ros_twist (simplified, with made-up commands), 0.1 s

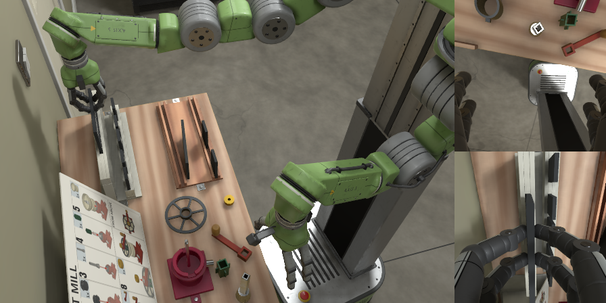R 662 -378 1075, -2 1 -100, -98 17 2, 2, tips 18 -8 146, 18 10 146, -18 10 146, -18 -8 146. L 406 217 1085, 0 0 -100, 0 -100 0, 126, tips 18 74 147, 18 -74 147, -18 -74 147, -18 74 147. Base. Camera 711 542 2009, -27 -53 -80, -90 43 2

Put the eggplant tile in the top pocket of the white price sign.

right_twist: {linear: {x: 0.004, y: -0.001, z: -0.016}, angular: {x: 0.00, y: 0.00, z: 0.00}}
right_gripper: {position: 0.000}
right_thumb: {thumb_x: 0.000, thumb_y: 0.000, thumb_z: 0.000}
right_index: {index_x: 0.000, index_y: 0.000, index_z: 0.000}
right_middle: {middle_x: 0.000, middle_y: 0.000, middle_z: 0.000}
right_ring: {ring_x: 0.000, ring_y: 0.000, ring_z: 0.000}
left_twist: {linear: {x: 0.000, y: 0.000, z: 0.000}, angular: {x: 0.00, y: 0.00, z: 0.00}}
left_gripper: {position: 0.126}
left_thumb: {thumb_x: 0.000, thumb_y: 0.000, thumb_z: 0.000}
left_index: {index_x: 0.000, index_y: 0.000, index_z: 0.000}
left_middle: {middle_x: 0.000, middle_y: 0.000, middle_z: 0.000}
left_ring: {ring_x: 0.000, ring_y: 0.000, ring_z: 0.000}
cmd_vel: {linear: {x: 0.000, y: 0.000}, angular: {z: 0.00}}
